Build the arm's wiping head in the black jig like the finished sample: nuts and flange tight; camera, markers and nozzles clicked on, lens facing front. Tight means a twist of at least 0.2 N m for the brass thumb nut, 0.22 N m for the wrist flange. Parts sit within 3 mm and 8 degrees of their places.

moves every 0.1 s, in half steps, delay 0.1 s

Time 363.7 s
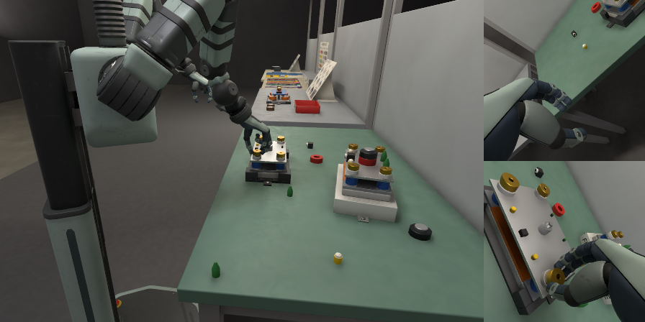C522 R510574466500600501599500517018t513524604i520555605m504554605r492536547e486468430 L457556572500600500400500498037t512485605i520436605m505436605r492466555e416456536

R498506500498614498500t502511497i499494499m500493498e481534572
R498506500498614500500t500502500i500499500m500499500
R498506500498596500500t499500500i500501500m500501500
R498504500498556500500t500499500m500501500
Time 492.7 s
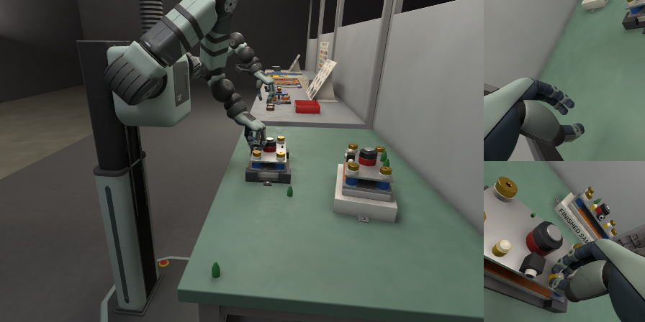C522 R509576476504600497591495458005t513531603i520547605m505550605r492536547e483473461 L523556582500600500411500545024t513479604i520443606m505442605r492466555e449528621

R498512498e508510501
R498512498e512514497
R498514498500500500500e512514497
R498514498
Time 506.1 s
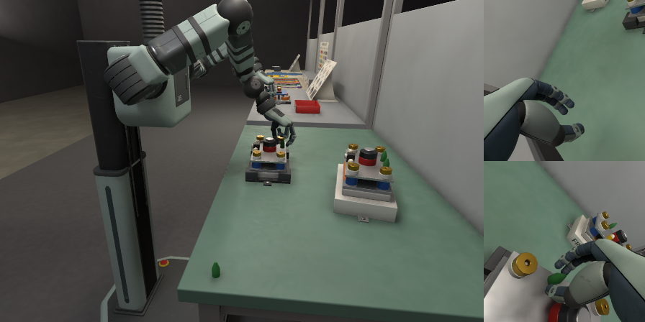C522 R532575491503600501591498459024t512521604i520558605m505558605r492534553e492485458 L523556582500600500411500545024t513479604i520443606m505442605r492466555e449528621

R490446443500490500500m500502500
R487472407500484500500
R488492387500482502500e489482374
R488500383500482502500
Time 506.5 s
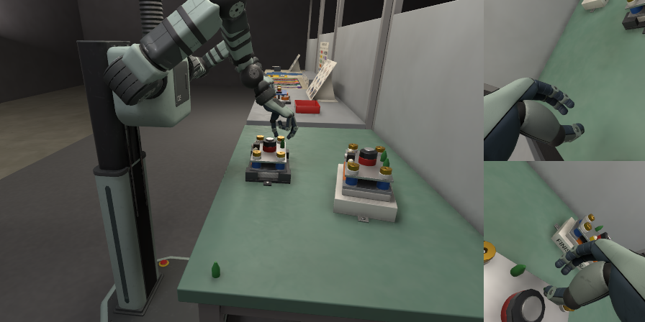C522 R531566477503600501594497467028t513519604i520560605m505559605r492534555e489476444 L523556582501600500411500545024t513479604i520443606m505442605r492466555e449528621

R486506385500482500500
R484506387500482500500
R482506389500482500500
R482506387500480500500e431538352
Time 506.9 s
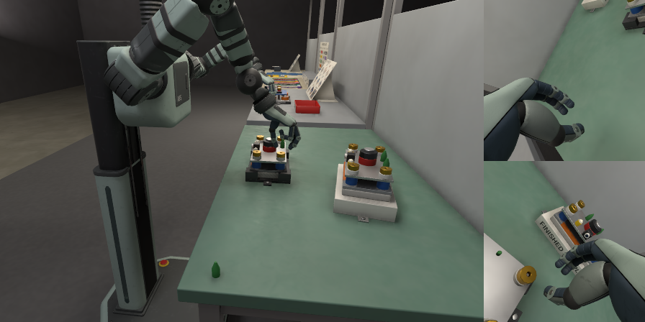C522 R528566453502600501598498480028t513519604i520560605m505560605r492534555e483476416 L523556582500600500411500545024t513479604i520443606m505442605r492466555e449528621

R478510387500480502500e416552356
R476510385500482502500e398564367
R472508388498482500500e383574382
R466506390498482500500
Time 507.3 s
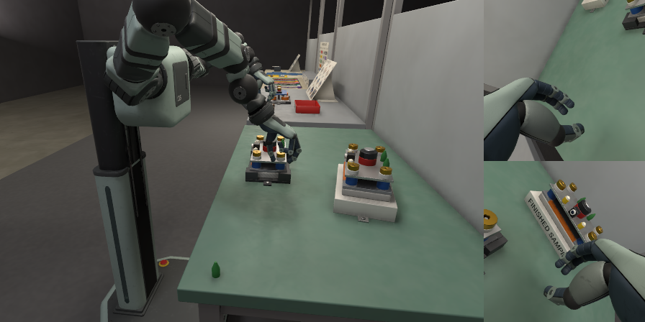C522 R523568430501600502600499493028t513519604i520560605m505560605r492534555e465486387 L523556582500600500411500545024t513479604i520443606m505442605r492466555e449528621

R460508393498482500500
R456508393500482500500
R453508395498480500500
R451510399498480500500
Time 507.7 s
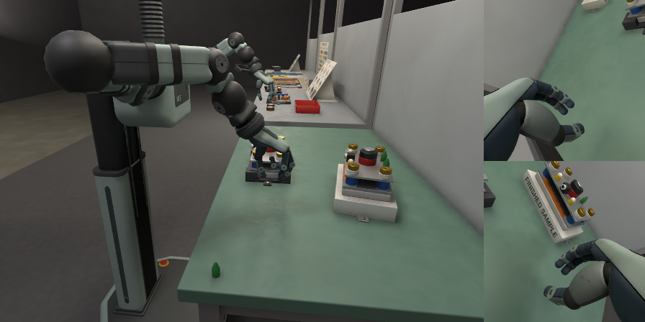C522 R515569408501600502600499506028t513519604i520560605m505560605r492534555e438507369 L523556582501600500411500545024t513479604i520443606m505442605r492466555e449528621

R447510403498480502500e420618504
R443510404498482502500e431578513
R439510400498482502500e435540515
R439512400498482502500e443518514
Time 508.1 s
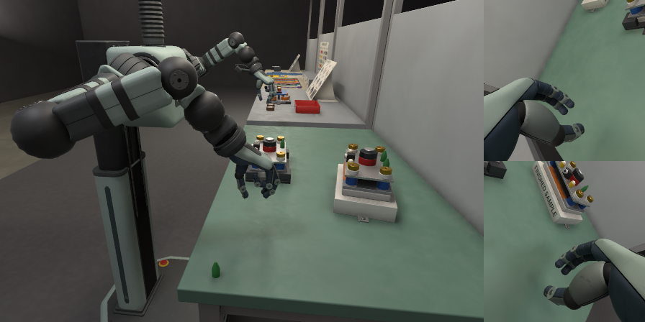C522 R503571388501600501598499520028t513519604i520560605m505560605r492534555e419532369 L523556582500600500411500545024t513479604i520443606m505442605r492466555e449528621

R439516402498480502500e457496509
R443522406498480500500e462482507
R450532415498482500500e474472502
R457542431498482500500e482470501
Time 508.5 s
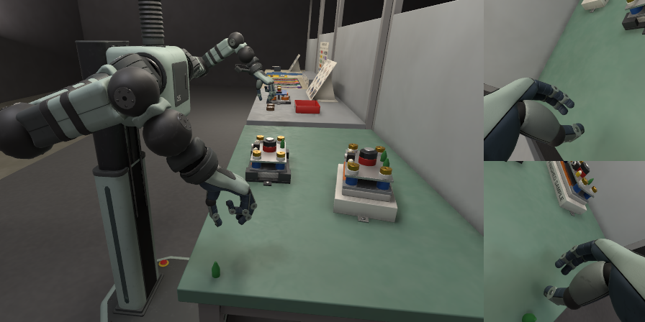C522 R491574368500600501594499533028t513519604i520560605m505560605r492534555e409534372 L523556582500600500411500545024t513479604i520443606m505442605r492466555e449528621

R473544456498482500500e500480496
R486538479498482500500
R496522494
hold
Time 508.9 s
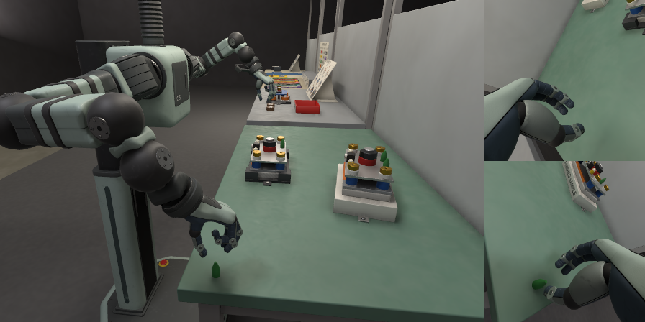C522 R486582360500600501589500545028t513519604i520560605m505560605r492534555e407529371 L523556582500600500411500545024t513479604i520443606m505442605r492466555e449527621

hold
hold
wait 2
R500502502
hold
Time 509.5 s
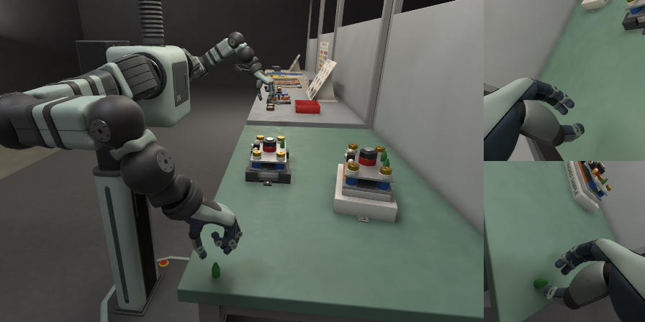C522 R486583360500600500589500545028t513519604i520560605m505560605r492534555e408529371 L523556582500600500411500545024t513479604i520443606m505442605r492466555e449528621

R498502502500498500500
hold
hold
R498514500
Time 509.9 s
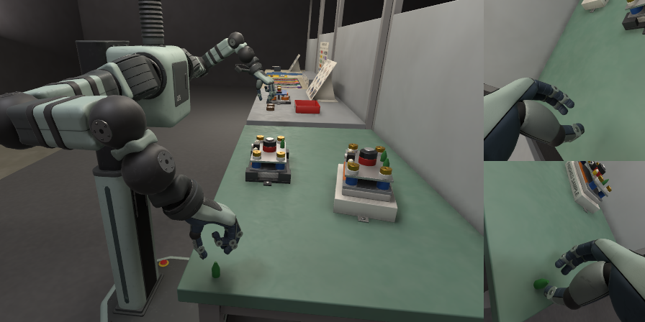C522 R486583360500600500589500546028t513519604i520560605m505560605r492534555e408529371 L523556582500600500411500545024t513479604i520443606m505442605r492466555e449528621

R498526500
R498536500
R498538500t500501500i500498500m500499500
R498532500t500505500i500495500m500495500
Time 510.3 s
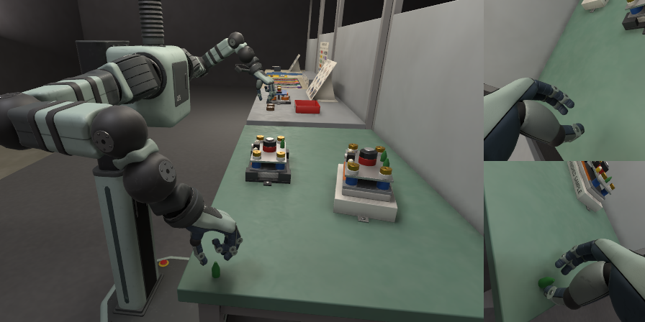C522 R486587360500600501589500546028t513519604i520560605m505560605r492534555e408530371 L523556582500600500411500545024t513479604i520443606m505442605r492466555e449528621

R498522500t500508500i500492500m500492500
R498512500t500511500m500490500
Rt500504500i500495500m500495500
Rt500503500i500495500m500496500
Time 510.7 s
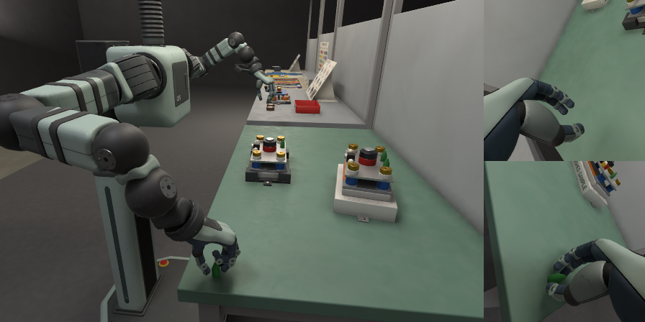C522 R486592360500600501589500546015t513526604i520553605m505552605r492534555e408530371 L523556582500600500411500545024t513479604i520443606m505442605r492466555e449528621

Rt500500499i499499499m500499499
Rt500505499i499498499m500497499r500500498
Rt500504499i499500499m500498499
Ri500499500r500500497
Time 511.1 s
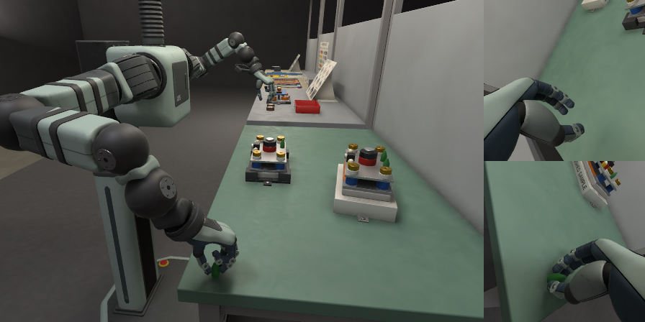C522 R486592360500600500589500546010t513527604i520550605m505550605r492534555e408530371 L523556582500600500411500545024t513479604i520443606m505442605r492466555e449528621

Rt500504499i500498500m500497499
R500498502t500506498i500497499m500496498r500500498
R505476516r500500498
R512452533t500507498m500496498r500500498
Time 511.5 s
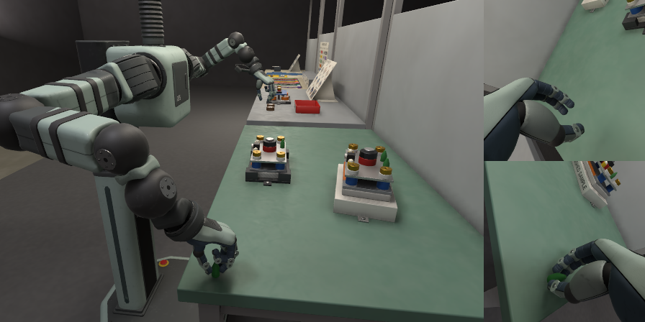C522 R486592360500600500589500546009t513528604i520549605m505550605r492534552e408530371 L523556582500600500411500545024t513479604i520443606m505442605r492466555e449528621

R520450561m500496499r500500498
R528460584r500500498
R533470598r500501498
R535474600t500507498i499497499m500495498
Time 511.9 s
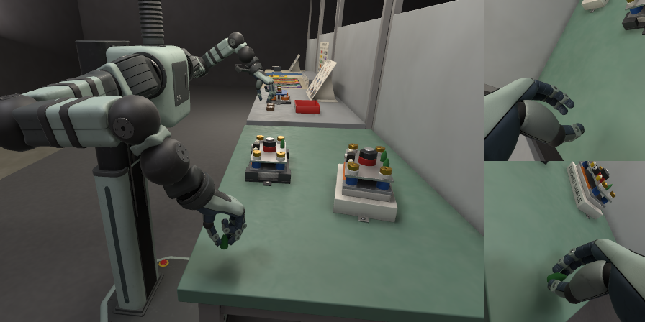C522 R490583371500600500589500546008t513529604i520549604m505550605r492534550e408530372 L523556582500600500411500545024t513479604i520443606m505442605r492466555e449528621

R535480600t500508498r500501499
R535480600t500509497i499496499m499494497r500501499
R533480600t500508498i500497500m499495498
R533482600t500506498
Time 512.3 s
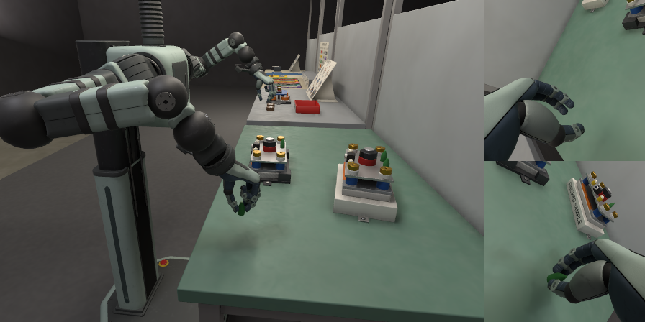C522 R499577392500600500589500546008t513529604i519549604m506550605r492535548e414528370 L523556582500600500411500545024t513479604i520443606m505442605r492466555e449528621

R535482600
R535482600t500507498i499497499
R535482600t500506498i499498499m500496498
R533482600
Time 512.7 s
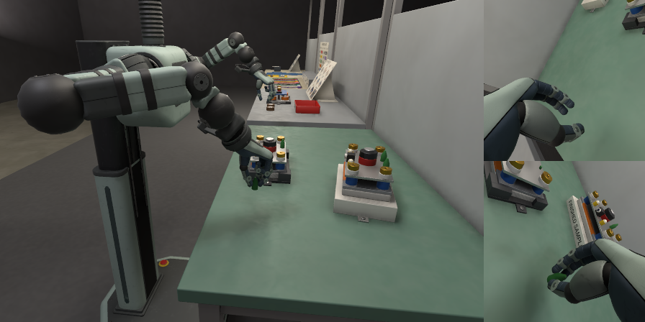C522 R507573413500600500589500546008t513529604i520548605m505550605r492536547e428521367 L523556582500600500411500545024t513479604i520443606m505442605r492466555e449528621

R533480600
R533480600
R535482598
R535482598e608454557
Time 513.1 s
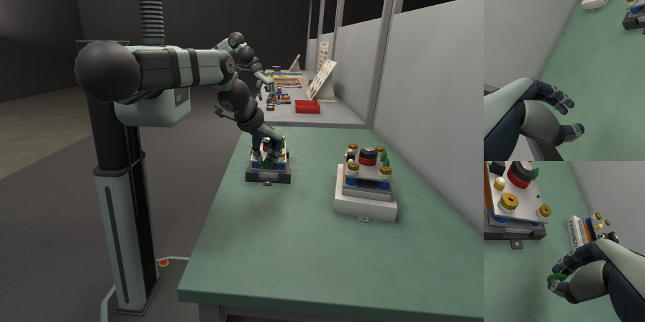C522 R514569433500600500589500546008t513528604i519548605m505550605r492536547e450509371 L523556582500600500411500545024t513479604i520443606m505442605r492466555e449528621

R533482600
R533484600
R535488598
R535494596
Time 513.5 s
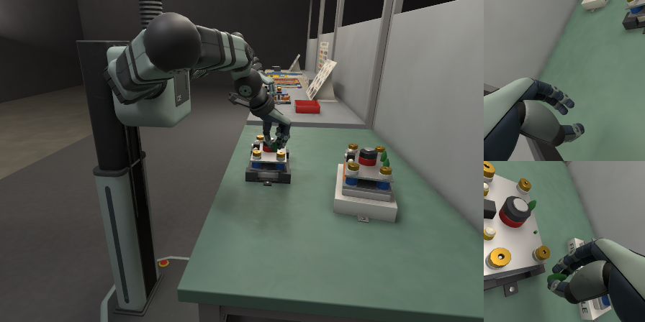C522 R523565454500600500589500546008t513528604i519548605m505550605r492536547e472499384 L523556582500600500411500545024t513479604i520443606m505442605r492466555e449528621

R530508588
R525522576
R515532549e539514545
R506532522e524522522
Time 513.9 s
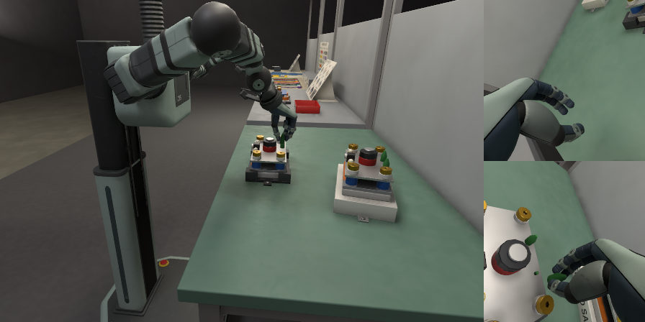C522 R530566473500600500589500546008t513528604i519548605m505550605r492536547e487495402 L523556583500600500411500545024t513479604i520443606m505442605r492466555e449528621

R500520502
R498508498
hold
hold
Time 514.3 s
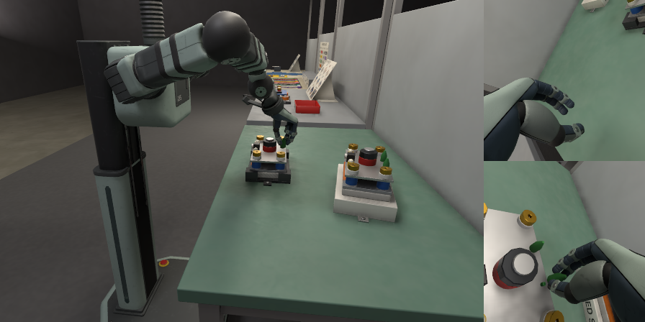C522 R531570476500600500589500546008t513528604i519548605m505550605r492536547e490498404 L523556582500600500411500545024t513479604i520443606m505442605r492466555e449528621

hold
hold
R498502494
hold
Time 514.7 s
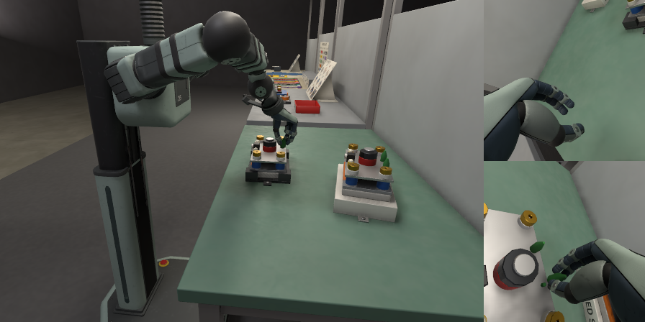C522 R531570476500600500589500546008t513528604i519548605m505550605r492536547e490498404 L523556582500600500411500545024t513479604i520443606m505442605r492466555e449528621

hold
hold
R494508496t499507498i500497499
R492514497500502498500t500511497i499495498m500494498
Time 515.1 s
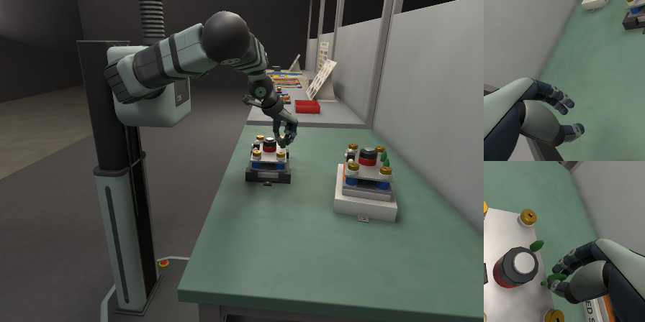C522 R531570476500600500589500546008t513528604i519548605m505550605r492536547e490498404 L523556582500600500411500545024t513479604i520443606m505442605r492466555e449528621

R492516497
R496514498500500498500t500512496i499495498m500493497
R498514498
R498514498
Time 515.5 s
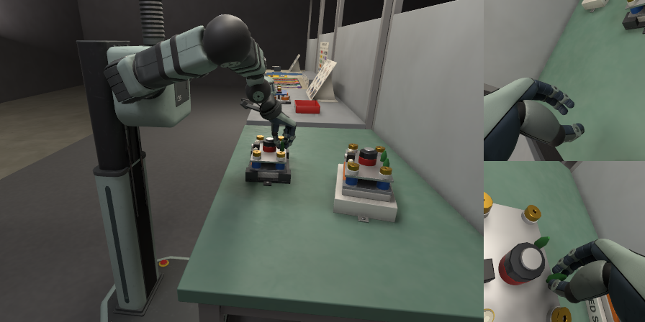C522 R530573475501600500589499545007t513529604i520548604m505550605r492536547e490499404 L523556582500600500411500545024t513479604i520443606m505442605r492466555e449528621

hold
R496506498t501513496i499494498m500492497
Rt501515495i499493498m500491496
Rt501517493i498492497m500490495
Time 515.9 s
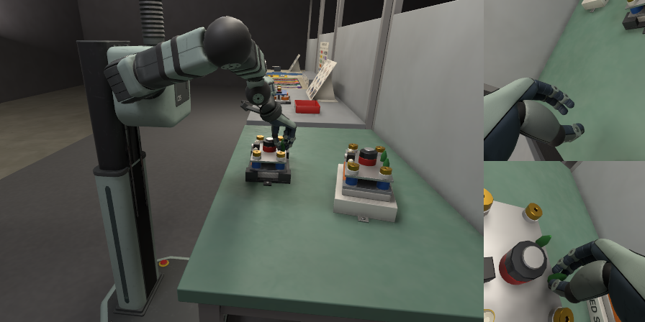C522 R530574475502600500589499545007t512529604i520548604m505550605r492536547e490500404 L523556582500600500411500545024t513479604i520443606m505442605r492466555e449528621

hold
R496510498
R496514498t502517494
R496514498
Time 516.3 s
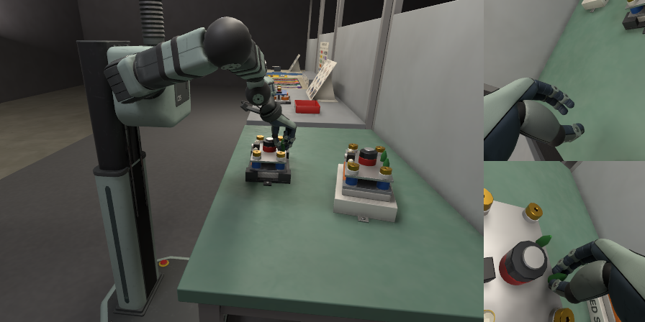C522 R530575475502600500589498545006t512529604i519547604m506550605r492536547e491500404 L523556582500600500411500545024t513479604i520443606m505442605r492466555e449528621

R496516496
R496516496
R496516496
hold
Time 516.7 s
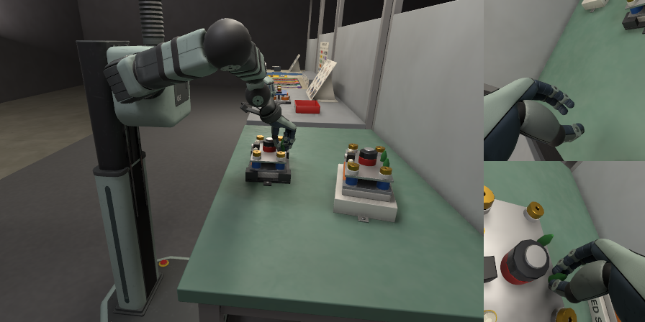C522 R530576475502600500589498545006t512529604i519547604m506550605r492536547e491501404 L523556582500600500411500545024t513479604i520443606m505442605r492466555e449528621

hold
hold
R496504496
R496498496
hold
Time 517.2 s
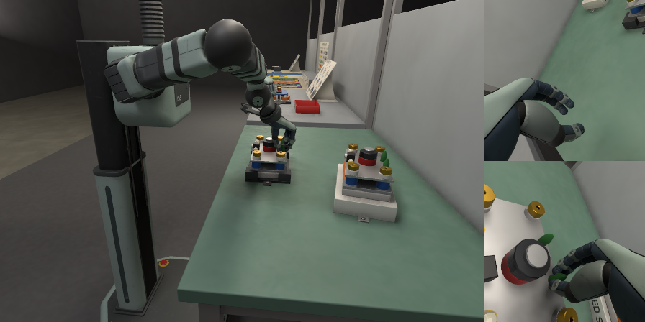C522 R530576475502600500589499545007t512529604i519547604m506550605r492536547e491501404 L523556582500600500411500545024t513479604i520443606m505442605r492466555e449528621

hold
R496500498t503514495i499494498m499491496r500501499
Rt502512496i499495498m499491497
Rt502510496i499496498m499493497
Rt500503499i500498499m500497499r500499500
R496502498t500499500i500499500m501500500r500499501
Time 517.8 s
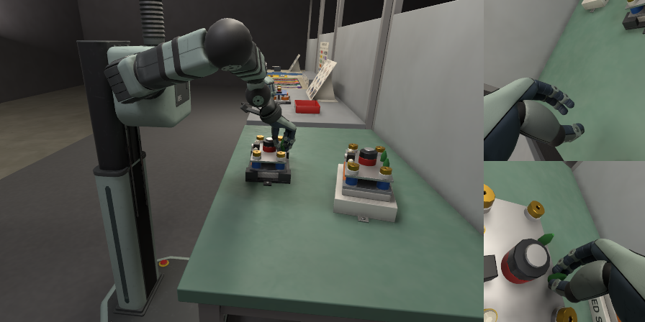C522 R530576475501600500589499545008t512529604i520548605m506551606r492536547e491501404 L523556582500600500411500545024t513479604i520443606m505442605r492466555e449528621

Ri500501500m500501500
Rt500499500
Rt500499500i499501500m500501500
Rt500497500i499503500m501503499
Rt500494500i500507500m500506499r500499502
Rt500494500i500509500m500506499r500499504
Ri501506500m499504500r500498505
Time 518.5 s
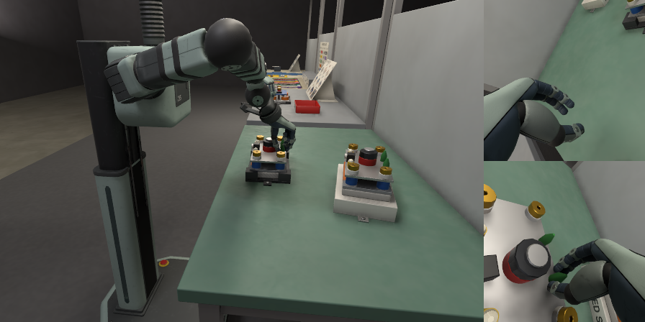C522 R530576475501600500589499545016t512526604i519552605m506555605r492536548e491501404 L523556582500600500411500545024t513479604i520443606m505442605r492466555e449528621

R500498498m499501500r500499505
R500472498i501500500m499499500r500499504
R497446492t500497500i500502500m500501500
R494434466t500494500i500505500m500505500e463468464
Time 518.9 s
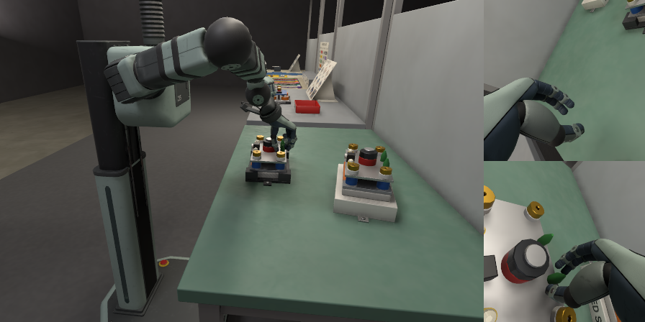C522 R530574475501600500589499545024t512522604i520558605m505559605r492534554e490499404 L523556582500600500411500545024t513479604i520443606m505442605r492466555e449528621

R491438434t501491500i500508500m500508500r500500501e446480440
R490446414t501489500i500510500m500511500e435490426
R489454407t500488500i500511500m500511500
R489460407t500488500i500512500m500512500
